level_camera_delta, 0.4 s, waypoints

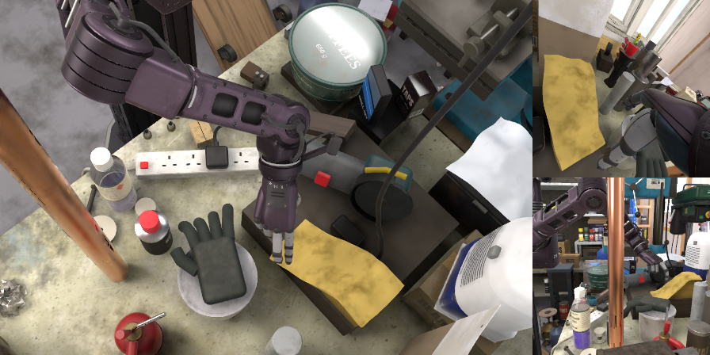R 93 883 264, 15 98 -12, -17 -9 -98, 81, tips 12 -10 103, 20 88 105, 5 88 105, -8 34 55, -18 32 50. Camera 1083, 6 93 37, 100 -6 0

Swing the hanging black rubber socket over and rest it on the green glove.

R545512528495449509499t500502500i500499500m500498500r500500499l500500500
